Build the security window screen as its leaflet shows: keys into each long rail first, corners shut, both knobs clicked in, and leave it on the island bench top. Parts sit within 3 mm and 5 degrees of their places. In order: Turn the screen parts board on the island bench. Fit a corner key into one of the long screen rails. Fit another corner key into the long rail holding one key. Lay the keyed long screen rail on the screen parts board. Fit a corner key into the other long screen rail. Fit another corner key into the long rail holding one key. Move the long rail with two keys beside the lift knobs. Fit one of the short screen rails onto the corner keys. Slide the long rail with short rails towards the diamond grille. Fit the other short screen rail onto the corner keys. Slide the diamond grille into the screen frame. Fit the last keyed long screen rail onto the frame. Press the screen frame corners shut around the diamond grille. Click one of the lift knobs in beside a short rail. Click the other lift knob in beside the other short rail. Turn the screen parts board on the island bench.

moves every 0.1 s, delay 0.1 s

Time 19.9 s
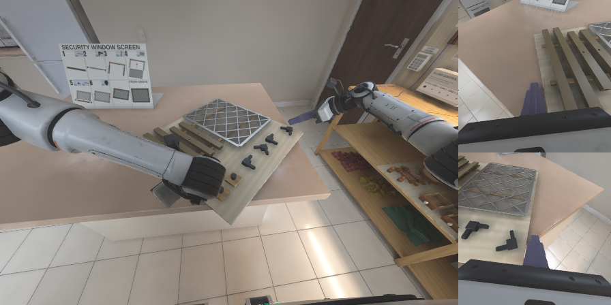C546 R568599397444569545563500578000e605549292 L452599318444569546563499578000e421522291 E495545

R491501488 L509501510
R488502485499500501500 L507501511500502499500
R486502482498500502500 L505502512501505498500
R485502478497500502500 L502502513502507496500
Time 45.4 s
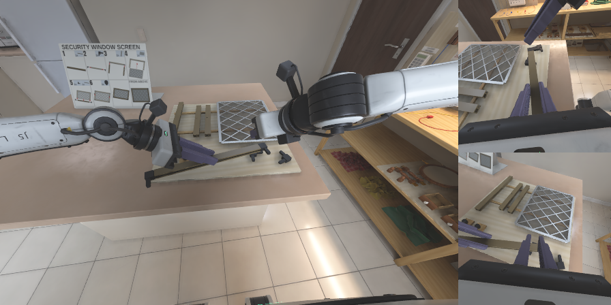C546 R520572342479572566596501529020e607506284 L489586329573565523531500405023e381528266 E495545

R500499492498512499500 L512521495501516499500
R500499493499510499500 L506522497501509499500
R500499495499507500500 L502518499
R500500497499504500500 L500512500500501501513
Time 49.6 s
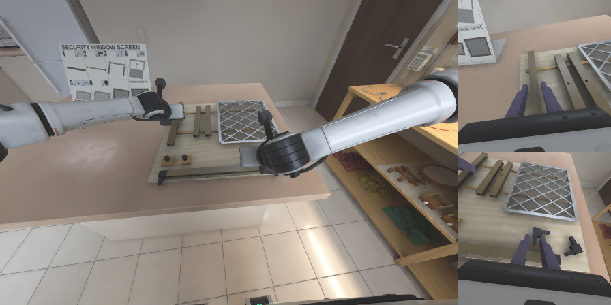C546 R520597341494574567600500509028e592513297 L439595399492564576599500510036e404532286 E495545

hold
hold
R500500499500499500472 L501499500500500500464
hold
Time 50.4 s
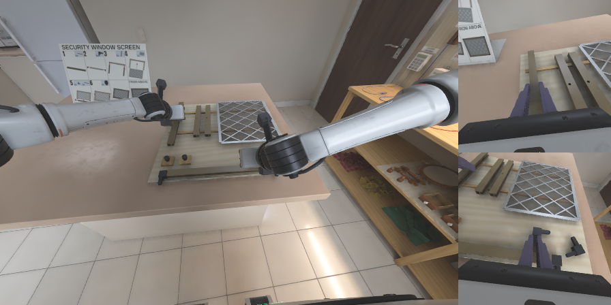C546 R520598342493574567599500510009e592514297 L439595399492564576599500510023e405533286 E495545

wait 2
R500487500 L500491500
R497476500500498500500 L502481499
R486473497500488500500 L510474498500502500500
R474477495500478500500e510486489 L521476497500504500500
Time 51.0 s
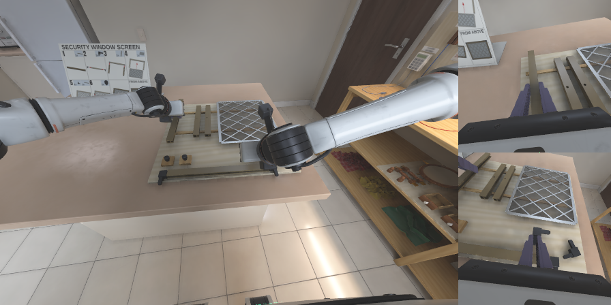C546 R519591341491574566599500514009e593512296 L440590399493564576600500510023e405531286 E495545

R467485493500473500500e509490491 L533484496500506500500
R465492492500472500500e508498495 L540492495500508500500
R465496492500471501500e506499496 L543496494500509500500
R466496491500471501500e502496497 L544497494500509500500
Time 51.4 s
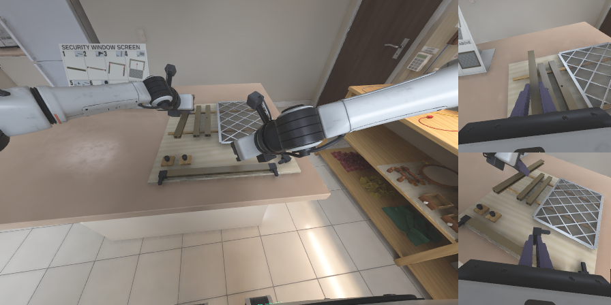C546 R502585338462574555582500557009e597507292 L457584397502564577600500498023e409527288 E495545

R467496490500471500500e497494499 L543497494500509500500
R467496489499470500500e492492501 L542497494500509500500
R468496490500471500500e489494503 L539498494500508500500
R471495493501474501500e490507508 L536498495500507499500
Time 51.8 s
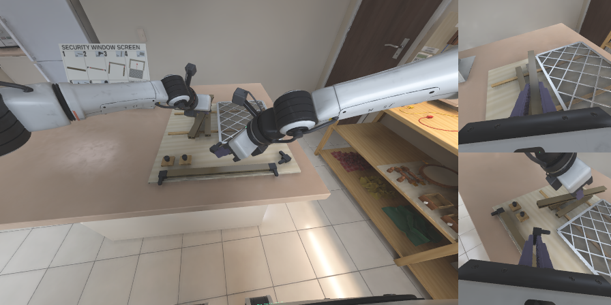C546 R490584334444575536555500584009e595505292 L473583395510564576599501486023e414527290 E495545

R476496498500478501500e497523512 L531497496500506499500
R483497503500481501500 L527498496500506500500
R492499508500488501500 L521499497500504500500
R499499511 L515499498500503500500
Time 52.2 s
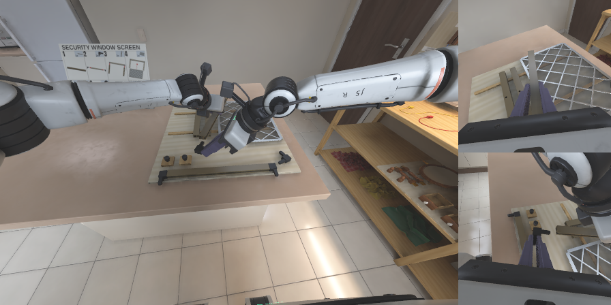C546 R480582334435574518527500596009e592512296 L487582393518565574597500477023e420527292 E495545

R501500507501499500500 L508499498
R501500502 L503499499
hold
hold
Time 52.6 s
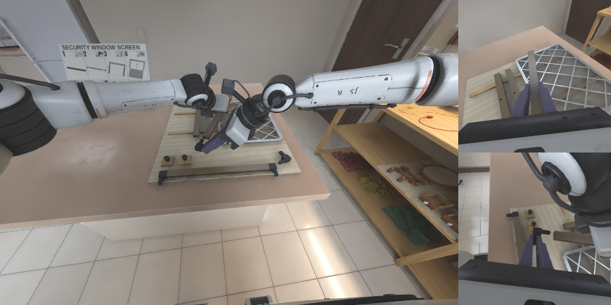C546 R481582336435574517525500597009e592516297 L490582393519565574597500475023e422527292 E495545

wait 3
R502500503
R503499505499500499500
R503499506
R502500506
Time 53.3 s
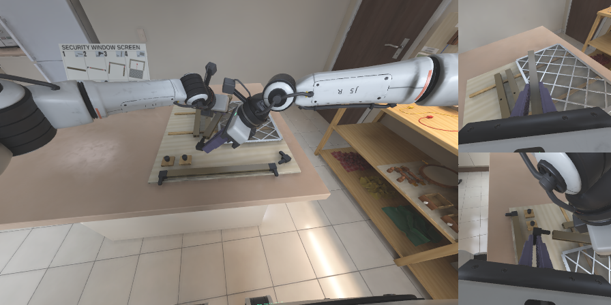C546 R481582337435574517525500597009e592516297 L490582393519565574597500475023e422527292 E495545

R502501506
R502500506
hold
hold
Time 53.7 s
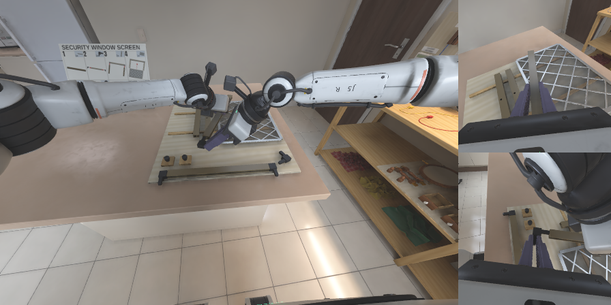C546 R482582340436575516525501597009e592517298 L490582393519564574597500475023e422527292 E495545

hold
R501500506
R503500511
R503500512500499500500
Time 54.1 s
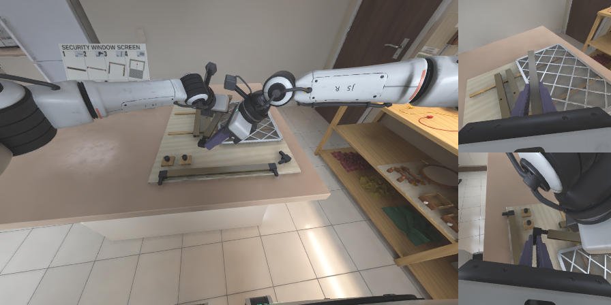C546 R482582342436575516525500597009e592518298 L490582393519565574597500475023e422527292 E495545

R503500510500499500511
R502500506
R500500502
hold
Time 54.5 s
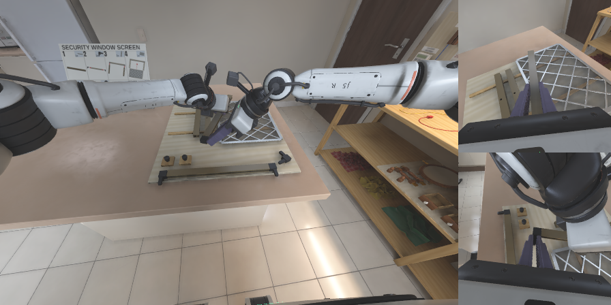C546 R484582345436575515524501597009e592520299 L490582393519564574597500475023e422527292 E495545

hold
hold
hold
hold
R508490498500501500500
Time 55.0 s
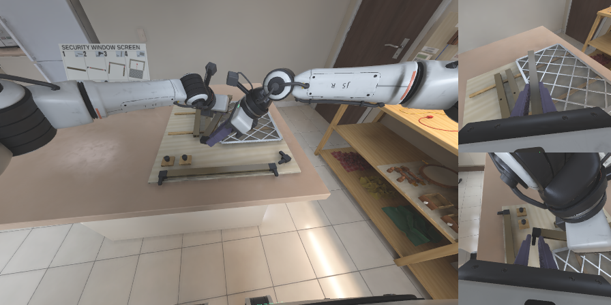C546 R484582346436575516524501597020e592520299 L490582393519565574597500475023e422527292 E495545

R516480497500503500500
R523481497500513500500
R526489497500524500508e516464478 L500500499
R525495498500528500500e508460479 L497500494500502500500e494496497
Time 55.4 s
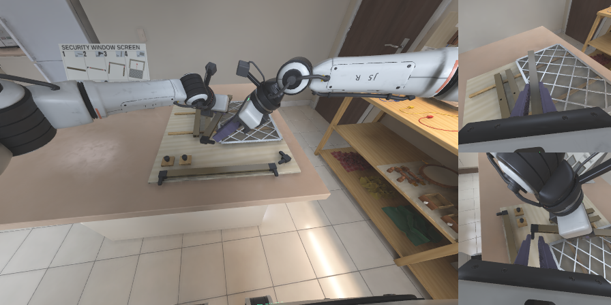C546 R491576345438575525538500593020e597515295 L490582393519564574597500475023e422527292 E495545

R522500498499528499500e501472486 L494499489500504500500
R521505499499529499500e499487494 L492499485500505500500
R521506500500530500500 L490499481500506500500
R521505500500531500500 L489499477500508500500
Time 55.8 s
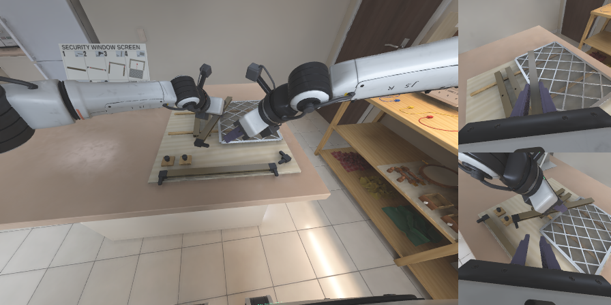C546 R501576344455575548573500568028e600503288 L487582387523564573595500469023e416525290 E495545

R521504499500531500500 L487499475500509500500
R522505498500531500500 L487500474499509500500
R523506497500531500500e476492508 L487500473499509500500
R523506496500530499500e472491509 L487499473500509500500e473495482
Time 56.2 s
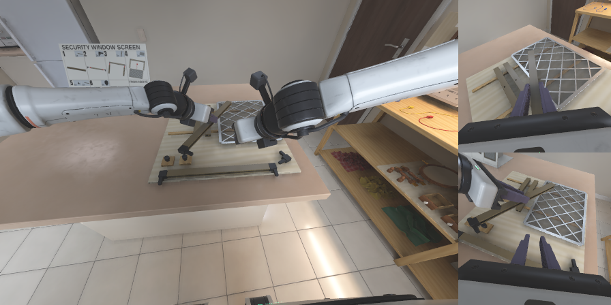C546 R511578343481575563596501528028e594501290 L482581376533564569590500457023e403525284 E495545

R523506495500530499500e471494509 L486499473500509500500
R522506495500531500500e471495509 L487500474499509500500
R523506494500531500500 L487500474499509500500
R523506493500531499500 L487499474500509500500
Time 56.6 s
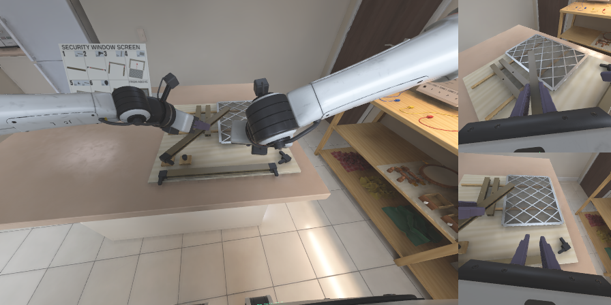C546 R522581341515575565597501477028e580498294 L475581363543564564583500444023e388523274 E495545

R522506492500530499500 L487499474500509500500
R522506492500530500500 L488499476499508500500
R522506492500530500500 L490499479499507500500
R520506491500528499500e482503504 L492500482500506500500
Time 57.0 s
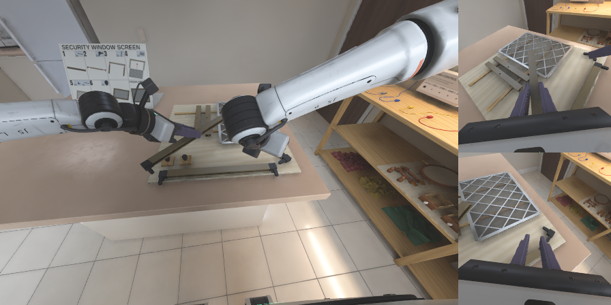C546 R531583338539575554580501440028e573500297 L470581353550564558576500435023e382523266 E495545

R517505492500526499500e483499502 L492500484500505500500
R514503493500522500500e489501502 L493500486500505500500
R511503494500517500500 L495499488500504500500
R507502497500510500500 L497500493
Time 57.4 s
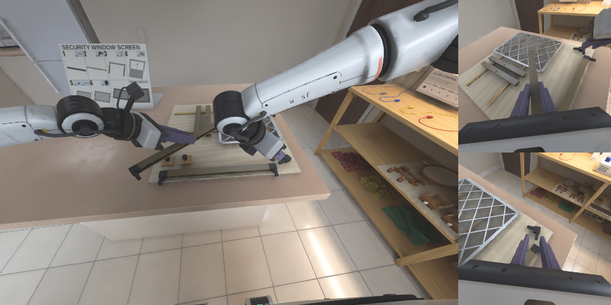C546 R538585335556574536553500415028e566501298 L467581346554564555571500429023e377524260 E495545

R502501499 L499500498500501500500
hold
hold
R506509503
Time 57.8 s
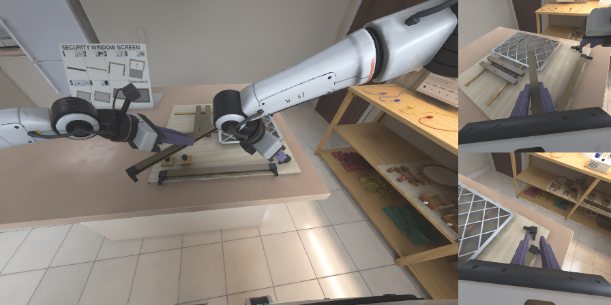C546 R539586334558574533548500413028e566502299 L467581345555564554570500428023e375525258 E495545

R511518506
R513523507 L500500500
R512522507
R509517505500500500500
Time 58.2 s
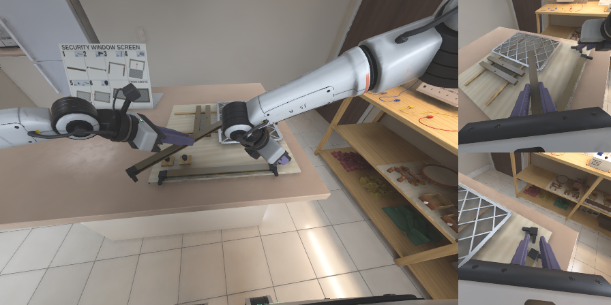C546 R544593337558574533549500413028e567505300 L467581345555564554570500428023e375525258 E495545

R506512503
hold
hold
R500500500
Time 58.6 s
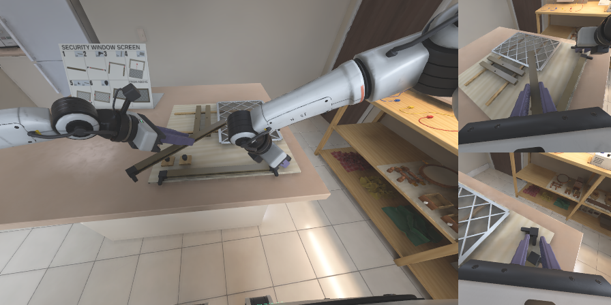C546 R546598338558574533549500413028e569508302 L467581345555564554570500428023e375525258 E495545

R500500500500500500472
hold
hold
hold
hold
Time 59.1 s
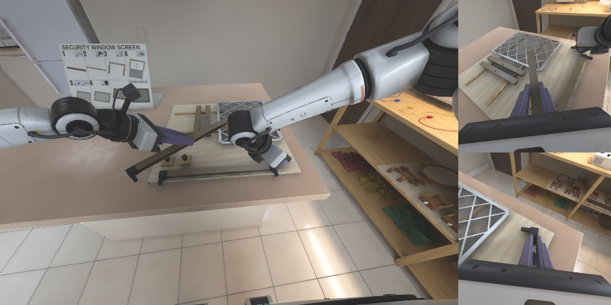C546 R546598338558574533549500413009e569508302 L467581345555564554570500428023e375525258 E495545

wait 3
R500487501500499500500 L502500498
R499475503500496500500 L503500496
R496474509500487500500 L505500494500501500500
R494479516500477500500 L506500493e502495501
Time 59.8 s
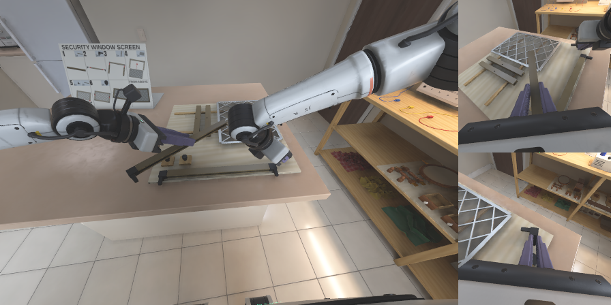C546 R545592339557575534551500414009e570505300 L467581344555564554570500428023e375525258 E495545

R492487519500471500500 L508501492499501500500
R491493519500470500500e524491489 L509500491500501500500
R490496519500470500500e526494489 L509501490500502501500
R489497519500470500500e530498488 L508501491
